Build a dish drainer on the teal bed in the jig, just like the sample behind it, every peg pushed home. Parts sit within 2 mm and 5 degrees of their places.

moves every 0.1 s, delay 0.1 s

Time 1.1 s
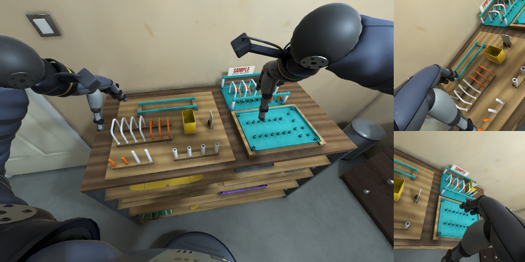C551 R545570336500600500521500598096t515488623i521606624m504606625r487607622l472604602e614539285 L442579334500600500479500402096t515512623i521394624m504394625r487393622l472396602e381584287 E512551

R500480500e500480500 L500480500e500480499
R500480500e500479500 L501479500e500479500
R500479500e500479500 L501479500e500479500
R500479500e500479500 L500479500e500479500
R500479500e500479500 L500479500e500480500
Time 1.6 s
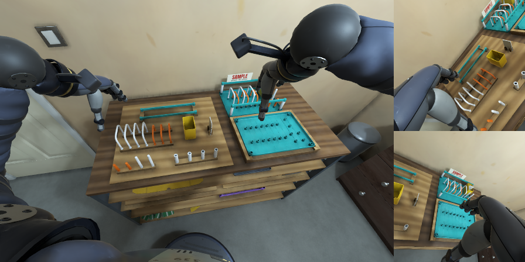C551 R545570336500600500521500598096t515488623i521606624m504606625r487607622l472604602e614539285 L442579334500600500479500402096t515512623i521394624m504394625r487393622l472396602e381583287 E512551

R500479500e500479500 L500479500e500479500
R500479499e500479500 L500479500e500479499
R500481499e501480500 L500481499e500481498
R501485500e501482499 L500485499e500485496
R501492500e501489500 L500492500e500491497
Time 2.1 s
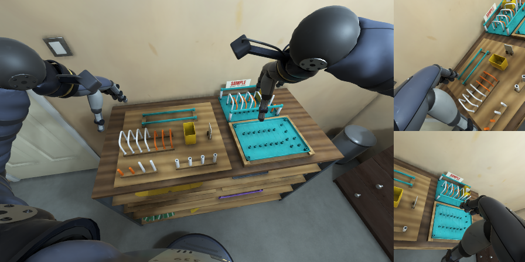C551 R544571336500600500521500598096t515488623i521606624m504606625r487607622l472604602e614540285 L442580334500600500479500402096t515512623i521394624m504394625r487393622l472396602e381584286 E512551

hold
hold
L500499500
hold
hold
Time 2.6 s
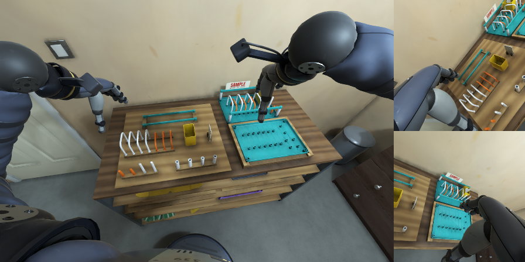C551 R545572336500600500521500598096t515488623i521606624m504606625r487607622l472604602e615539285 L442581334500600500479500402096t515512623i521394624m504394625r487393622l472396602e381584285 E512551

B500500502
B502500508
B504500519
B506500530
R498500502 B508500540
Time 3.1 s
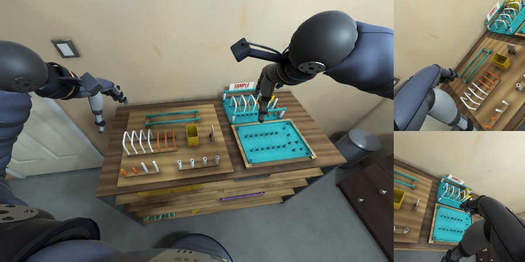C551 R545572336500600500521500598096t515488623i521606624m504606625r487607622l472604602e614539285 L442580334500600500479500402096t515512623i521394624m504394625r487393622l472396602e380584286 E512551

L498500500 B509500549
B511501558
L499500499 B513501565
R499499500 B514501570
R499500501 L499500501 B514501574
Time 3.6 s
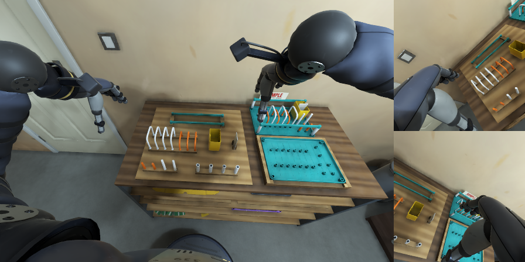C551 R544572336500600500521500598096t515488623i521606624m504606625r487607622l472604602e614539285 L442581334500600500479500402096t515512623i521394624m504394625r487393622l472396602e380584285 E512551

B515501578
B516501581
L499500499 B516501582
B516501581
B516501578
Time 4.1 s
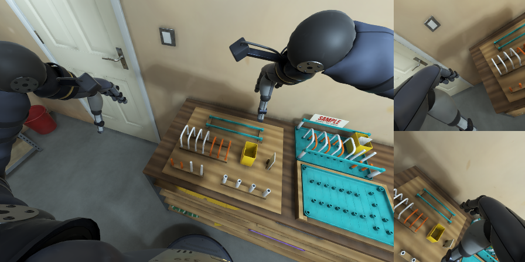C551 R544572336500600500521500598096t515488623i521606624m504606625r487607622l472604602e616539281 L441581334500600500479500402096t515512623i521394624m504394625r487393622l472396602e382584288 E512551

B515501574
B514501570
B512501563
B511501556
L501499499 B509501547
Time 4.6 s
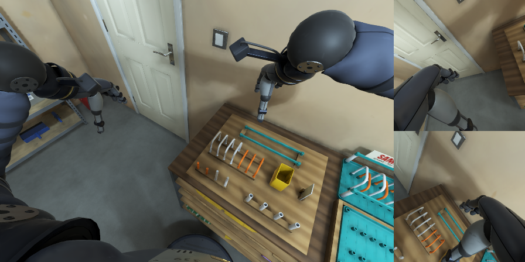C551 R544572336500600500521500598096t515488623i521606624m504606625r487607622l472604602e616539282 L441581334500600500479500402096t515512623i521394624m504394625r487393622l472396602e382584287 E512551

B508501538
B506500527
R502500499 B503500517
L502500500
hold
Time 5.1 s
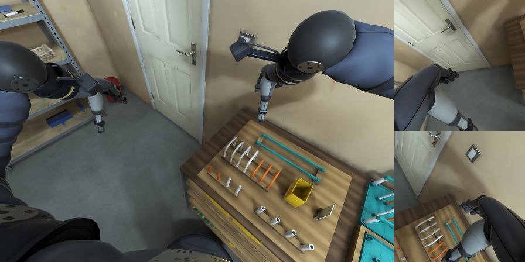C551 R545572336500600500521500598096t515488623i521606624m504606625r487607622l472604602e615539285 L442581334500600500479500402096t515512623i521394624m504394625r487393622l472396602e381584285 E512551

R501499498 L501499499
hold
hold
hold
hold
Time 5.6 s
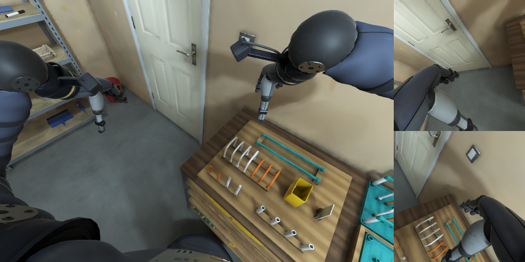C551 R545572336500600500521500598096t515488623i521606624m504606625r487607622l472604602e615539285 L442581334500600500479500402096t515512623i521394624m504394625r487393622l472396602e381584285 E512551

hold
E498500
E483499
E455498
E420496
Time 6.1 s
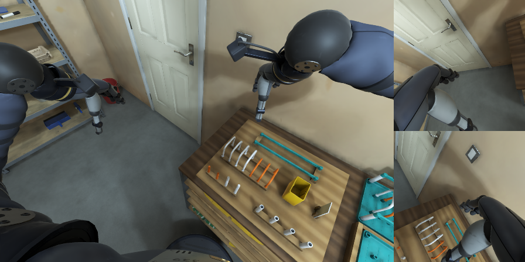C551 R541572337500600500518500598096t515488623i521606624m504606625r487607622l472604602e613539289 L439581332500600500482500402096t515512623i521394624m504394625r487393622l472396602e379584281 E510551

E389495
E369493
E364493
E375494
E400495
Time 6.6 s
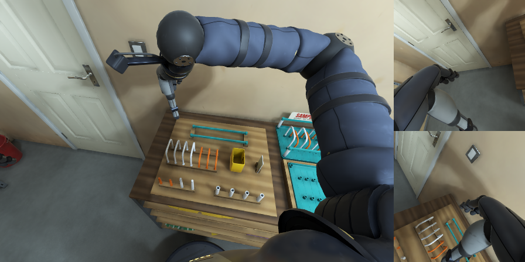C549 R475572341500600500459500591096t515488623i521606624m504606625r487607622l472604602e561540342 L394581278500600500542500409096t515512623i521394624m504394625r487393622l472396602e374585203 E475550

E435497
hold
hold
hold
hold
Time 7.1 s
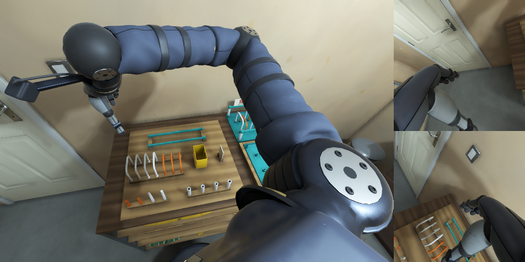C548 R445573329500600500434500575096t515488623i521606624m504606625r487607622l472604602e528540355 L385581245500600500566500425096t515512623i521394624m504394625r487393622l472396602e388585167 E459549

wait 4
Ri501500500m501500500r500484501l500495502
Ri502500500r500456492l502471507
Rm502500500r502437465l506442492
Ri502500500r503451448l507441464
Rr502477457l505465455
Rl501492465
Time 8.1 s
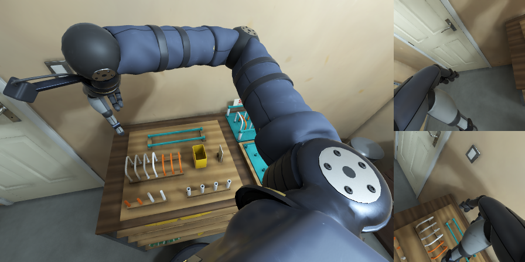C548 R445573329500600500434500575096t515488623i523605624m506606625r489543591l477547596e527540355 L385581245500600500566500425096t515512623i521394624m504394625r487393622l472396602e388585167 E459549

Rl500500488
Rr500500498l501500498
Rr500501496l501500498
R500501499499499500500
R499503497499498500500r500500498
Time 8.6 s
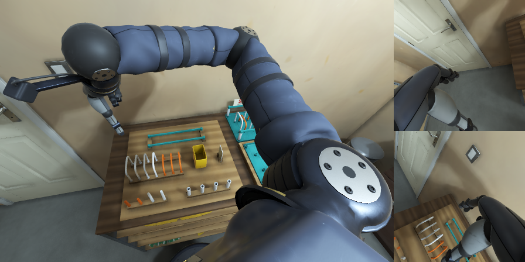C548 R445573328500600500434500575096t515488623i524605624m506606625r490540568l479539561e527540355 L385581245500600500566500425096t515512623i521394624m504394625r487393622l472396602e388585167 E459549

R499505495498496500500r500500499l500500499e499510501
R499506494497495500500e498515501
R499507493497494500500e498518501
R499508491496492500500e499520501
R499510490495491500500e500523502
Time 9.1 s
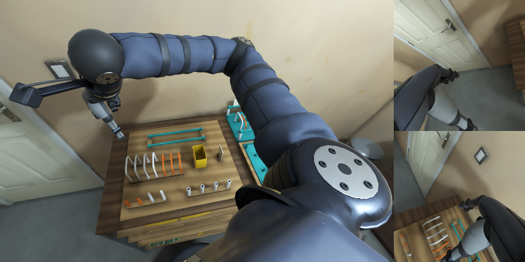C548 R444576325500600494426504568096t515488623i524605624m506606625r490540566l479539560e527548355 L385581245500600500566500425096t515512623i521394624m504394625r487393622l472396602e388585167 E459549

R499510490495490501500e501526500
R499511490494490502500e502532499
R500511490494490502500e502533498
R501512490494489502500e502535496
R501512491494489503500e506537495
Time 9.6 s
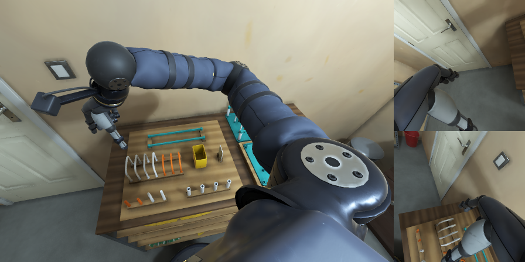C548 R444581319500599484415508552096t515488623i524605624m506606625r490540566l479539560e528564355 L385581245500600500566500425096t515512623i521394624m504394625r487393622l472396602e388585167 E459549

R502513493494490504500e509540493
R504513495494490505500e510540490
R506514497494490506500e514541488
R507514500494492506500e515541485
R509516503495493506500e517541482
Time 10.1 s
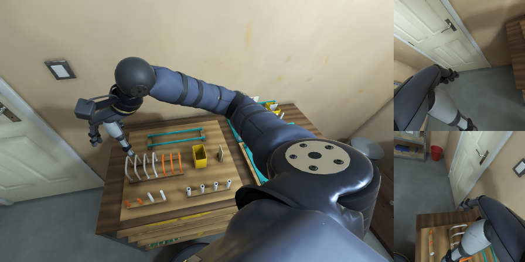C548 R446589316494596473406504535096t515488623i524605624m506606625r490540566l479539560e534585349 L385581245500600500566500425096t515512623i521394624m504394625r487393622l472396602e388585167 E459549

R511517505496494506500e520540480
R513519507497495506500e522538477
R515520509498497506500e524536475
R518521511499498506500e527533473
R521523513500499505500e529531471
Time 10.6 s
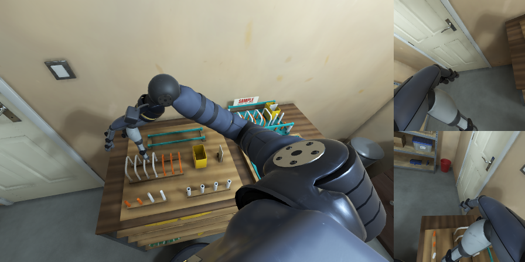C548 R453599320486593467404495527096t515488623i524605624m506606625r490540566l479539560e546605336 L385581245500600500566500425096t515512623i521394624m504394625r487393622l472396602e388585167 E459549

R523525515501500504500e530527469
R526526515503501503500e531524467
R529526515504502502500e531520467
R531527515504502501500e532516467
R534527514504502500500e532511467
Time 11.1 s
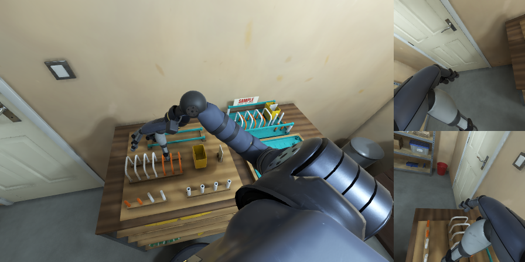C548 R467613329480594472405488529096t515488623i524605624m506606625r490540566l479539560e563617319 L385581245500600500566500425096t515512623i521394624m504394625r487393622l472396602e388585167 E459549

R536526514505503498500e531507468
R537525512506503497500e530504469
R537524511507502496500e529501470
R538522510507502495500e527499471
R538520509507502495500e526497473
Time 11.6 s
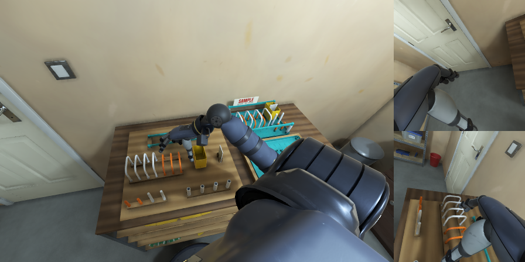C548 R485625335482597482406489531096t515488623i524605624m506606625r490540566l479539560e576619305 L385581245500600500566500425096t515512623i521394624m504394625r487393622l472396602e388585167 E459549

R536518507506501495500e524495476
R535515506506501494500e521493479
R532513505506501494500e519492481
R529511504505500494500e517492483
R527509503504500494500e514492486
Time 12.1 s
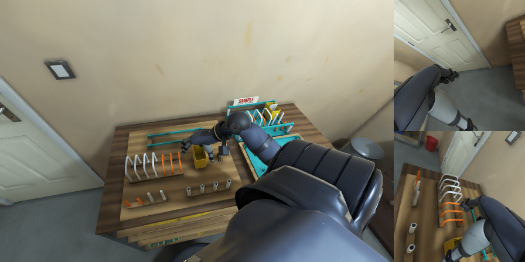C548 R504633339491599494406494533096t515488623i524605624m506606625r490540566l479539560e588616292 L385581245500600500566500425096t515512623i521394624m504394625r487393622l472396602e388585167 E459549

R523507502504500495500
R519505502503500496500
R515504501502500496500
R510503501502500497500
R505501501
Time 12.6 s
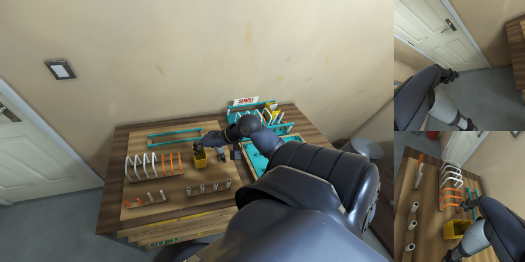C548 R515637340499600499405500532096t515488623i524605624m506606625r490540566l479539560e594613285 L385581245500600500566500425096t515512623i521394624m504394625r487393622l472396602e388585167 E459549

R502500500
hold
hold
hold
R504502497t500508501i500489501m500492500
R511507493t500512501i500485501m500488500
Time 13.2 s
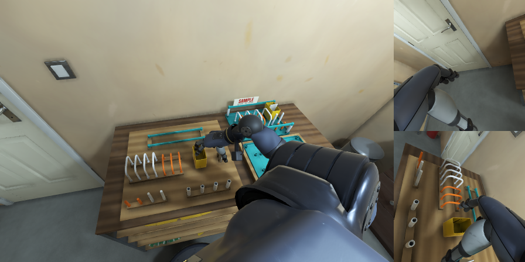C548 R516637340500600500405500532096t515489623i524603625m506605625r490540566l479539560e596612283 L385581245500600500566500425096t515512623i521394624m504394625r487393622l472396602e388585167 E459549

R526521485t500512501i500487500m500488500
R538536477t500512500i500489500m500488500
R542547474t500513500i500488500m500488500
R538549477t500513500i500487500m500488500e503487450
R524537486t500512500i500488500m500488500
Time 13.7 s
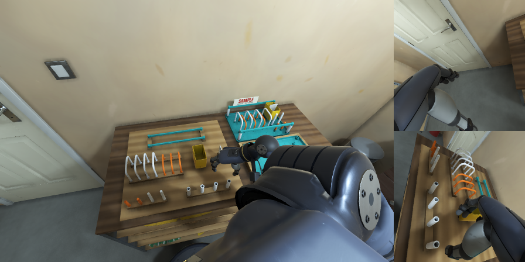C548 R532653331500600500405500532062t515508624i524583625m506586625r490540566l479539560e600607264 L385581245500600500566500425096t515512623i521394624m504394625r487393622l472396602e388585167 E459549

R510521494t500511500i500488500m500488500
R502509499t500510500i500495500m500488500
Rt500509500i500495500m500495500
Rt500502500i500497500m500495500
Rt500503500m500497500
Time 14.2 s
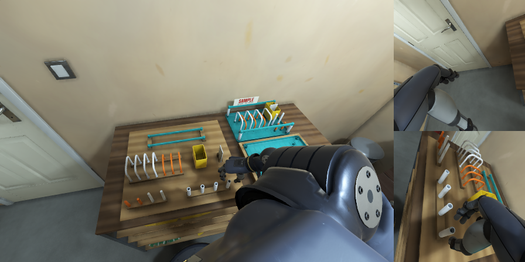C548 R537662328500600500405500532032t515523624i524570625m506571625r490540566l479539560e600605255 L385581245500600500566500425096t515512623i521394624m504394625r487393622l472396602e388585167 E459549

Rt500503499i500498499m500497499
R500501500t500503500i500499500m500499500
R500507500t500505499i500497499m500497499l500500499
R500514500500499500500t500500501i500501500m500500501l500500499
R500518500t500499500i500501500l501500500
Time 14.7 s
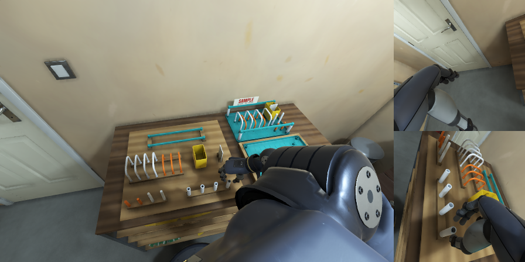C548 R537665328500600500405500532024t515527624i524566625m506567625r490540566l478539559e600606255 L385581245500600500566500425096t515512623i521394624m504394625r487393622l472396602e388585167 E459549

R500517500
R500510501
hold
hold
R501500499
Rt500504500i500497500m500495499
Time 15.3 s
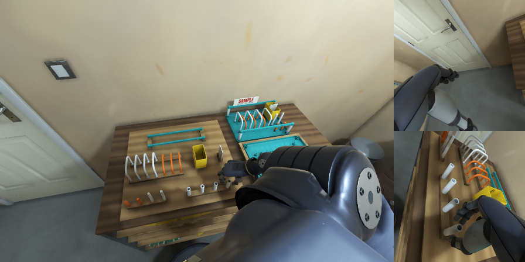C548 R536669328500600500405500532027t515525624i524568625m506568626r490540566l479539560e599607256 L385581245500600500566500425096t515512623i521394624m504394625r487393622l472396602e388585167 E459549

R500500500i500496500m500494499
Rt500504500i500496500
Rt500504500i500496500m500495500
Ri500496500m500496500
Rt500503500i500496500m500496500
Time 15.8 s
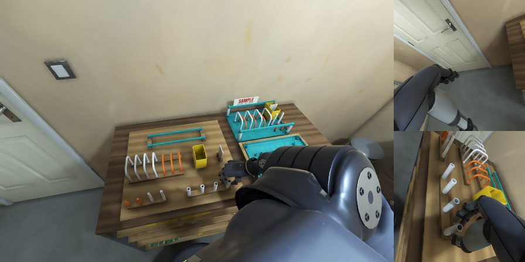C548 R537669328500600500405500532017t515530624i524563625m506562625r490540566l479539560e599607255 L385581245500600500566500425096t515512623i521394624m504394625r487393622l472396602e388585167 E459549

Rt500504500i500496500m500495500
Ri500496500
Rt500499500i500495500m500495500
Rt500502499i499499499m500499499
Rt500504499r500501498l500500499
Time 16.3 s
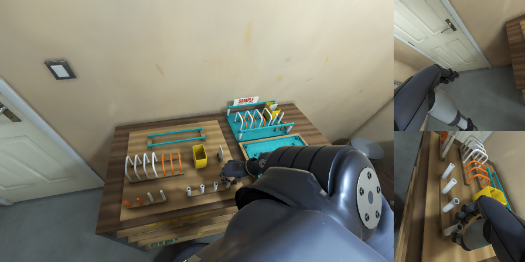C548 R537669328500600500405500532010t515532625i524558626m506556626r490540566l479539560e599607255 L385581245500600500566500425096t515512623i521394624m504394625r487393622l472396602e388585167 E459549

Ri500501500l500500498
Rr500500497
Ri500499500r500500498l500501498
hold
Rt500502499r500499500
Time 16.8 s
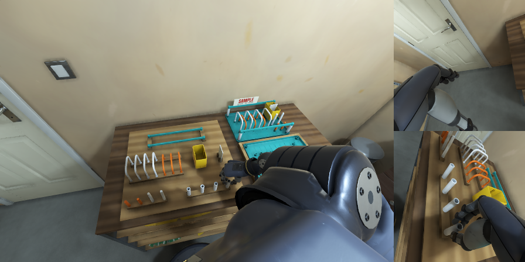C548 R537669328500600500405500532010t515533624i524559626m506557625r490540563l479539557e599607255 L385581245500600500566500425096t515512623i521394624m504394625r487393622l472396602e388585167 E459549

Rr500499500
hold
Rr500499500
hold
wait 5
R500494500
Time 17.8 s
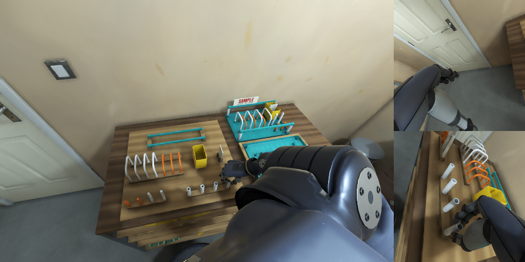C548 R537669328500600500405500532010t515533624i524559625m506557625r490539563l479540557e599607255 L385581245500600500566500425096t515512623i521394624m504394625r487393622l472396602e388585167 E459549

R500487500
R502477500
R505472502500502500500e506493499
R515479507500506500500e504494495
R528491512500511500500e502494490
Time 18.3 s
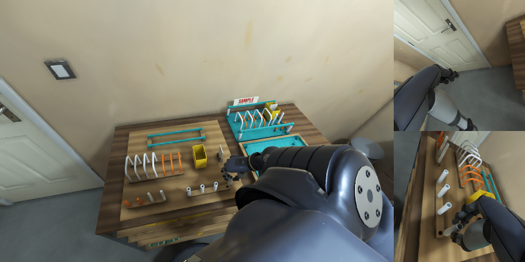C548 R540659329500600500406500535010t515533624i524559625m506557625r490539563l479540557e601604255 L385581245500600500566500425096t515512623i521394624m504394625r487393622l472396602e388585167 E459549

R544498517499517500500e501493486
R556500520500522500500
R563500521500525500500e494499484
R565500520500525499500e487509487
R565500518500526499500e489509492
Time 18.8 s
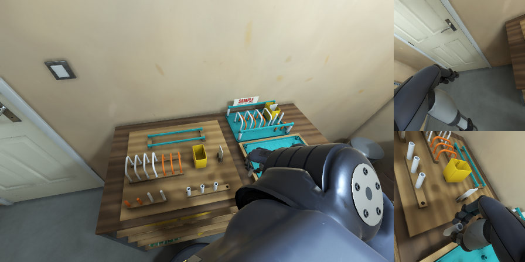C548 R569658339500600500427500568010t515533624i524559625m506557625r490539563l479540557e599603247 L385581245500600500566500425096t515512623i521394624m504394625r487393622l472396602e388585167 E459549

R566500517500526499500e495504497
R567500515500526499500
R567500513500526499500
R568500510501526499500
R568500508501525499500
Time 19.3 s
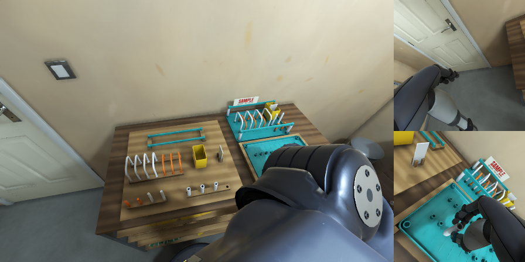C548 R604658346499600500467500594010t515533624i524559625m506557625r490539563l479540557e598604248 L385581245500600500566500425096t515512623i521394624m504394625r487393622l472396602e388585167 E459549

R568500507500525499500
R567500505500526499500
R568500503500526499500
R566500501500525499500
R558500500500522499500
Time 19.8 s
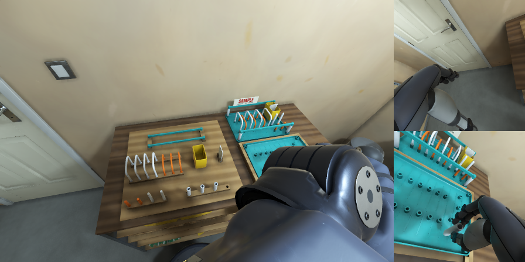C548 R640658348499600500513500599010t515533624i524559625m506557625r490539563l479540557e602603255 L385581245500600500566500425096t515512623i521394624m504394625r487393622l472396602e388585167 E459549

R546500499500517499500
R529500499500511498500
R515499500500506499500
R505500500
R501500501500500499500
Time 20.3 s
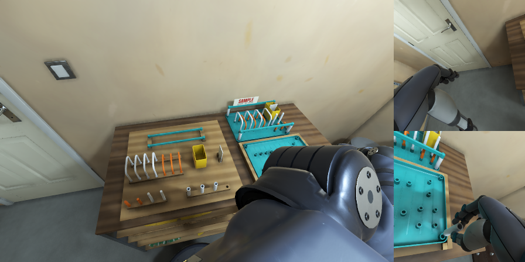C548 R655658347499600500532500595010t515533624i524559625m506557625r490539563l479540557e604602259 L385581245500600500566500425096t515512623i521394624m504394625r487393622l472396602e388585167 E459549

hold
hold
R500504496502500500500
R501508493504500500500
R502509494
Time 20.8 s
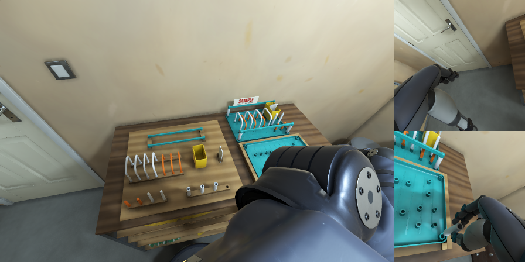C548 R655659347500600502531498595010t515533624i524559625m506557625r490539563l479540557e604602259 L385581245500600500566500425096t515512623i521394624m504394625r487393622l472396602e388585167 E459549

R501508498
R500507501
R500507501500500501500
R500507500
R500506500500500500500
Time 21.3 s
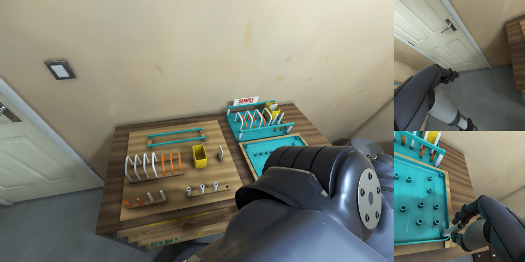C548 R655664346499600504531497595010t515533624i524559625m506557625r490539563l479540557e602604259 L385581245500600500566500425096t515512623i521394624m504394625r487393622l472396602e388585167 E459549

R500505499
R500504499
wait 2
R500501500r500499500
Rt500501500m500499500r500499500
Rt500499500i500501500m500501500r500501500
Rt500498500i500503500m500502500r500501500
Rt500496500i500504500m500504500
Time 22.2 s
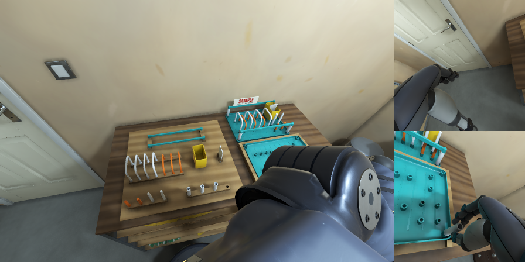C548 R655665346500600504531497595010t515533624i524559625m506557625r490538563l479540557e602605259 L385581245500600500566500425096t515512623i521394624m504394625r487393622l472396602e388585167 E459549

Rt500495500i500505500m500505500
Ri500506500m500509500r500501501l500500501
Rt500497500l500500502
Rr500501502
hold
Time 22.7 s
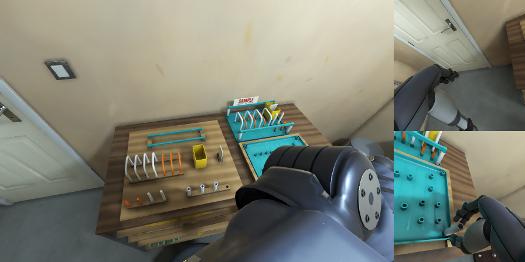C548 R655666346500600504531497595024t515527624i524567625m506566625r490539564l479540558e601605259 L385581245500600500566500425096t515512623i521394624m504394625r487393622l472396602e388585167 E459549

Rl500499501
Rr500500501
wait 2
R500494500
R500486500
R498478499500499500500
R492475499500497500500
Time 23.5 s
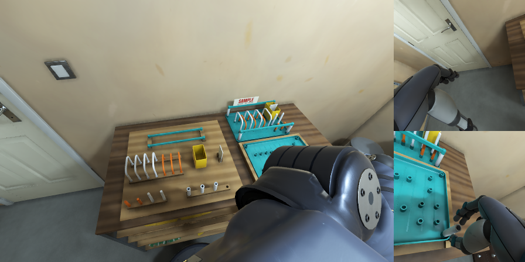C548 R655663346500600504531497595026t515526624i524567625m506568625r490540566l478539559e602604258 L385581245500600500566500425096t515512623i521394624m504394625r487393622l472396602e388585167 E459549

R479482497500493500500
R465493494500489500500
R450500491500483500500
R438501490500479500500
R433500489500477500500
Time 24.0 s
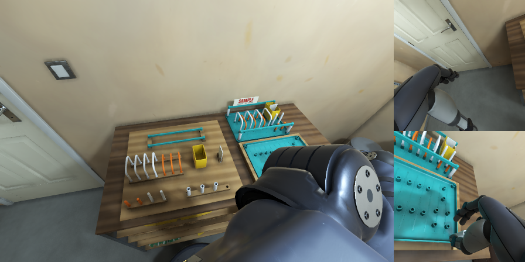C548 R638656343500600504511496599026t515526624i524567625m506568625r490540566l478539559e598603246 L385581245500600500566500425096t515512623i521394624m504394625r487393622l472396602e388585167 E459549

R431500489500477500500
R431501489499477501500
R431501490499476501500
R431501490500476501500e491502488
R431501489500476500500e491503491
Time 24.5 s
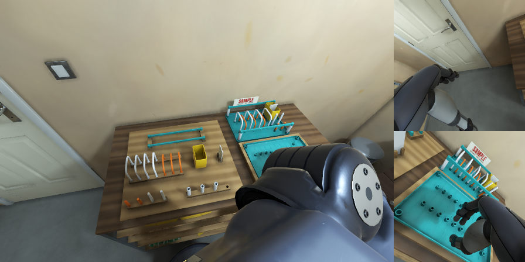C548 R605656338500600503473497596026t515526624i524567625m506568625r490540566l478539559e594603238 L385581245500600500566500425096t515512623i521394624m504394625r487393622l472396602e388585167 E459549

R431500489499477500500
R431500489499477500500
R431501489499476501500
R431501489499476500500
R432500490499477500500e499511515
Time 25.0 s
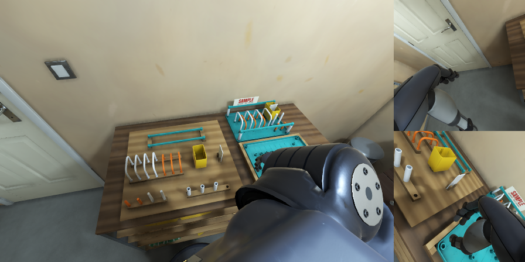C548 R568656332499600502435498576026t515526624i524567625m506568625r490540566l478539559e591604236 L385581245500600500566500425096t515512623i521394624m504394625r487393622l472396602e388585167 E459549

R432500490499477500500e500513522
R433500490499477501500e505512529
R437501490499479501500
R450503492499483500500
R464506495500488500500
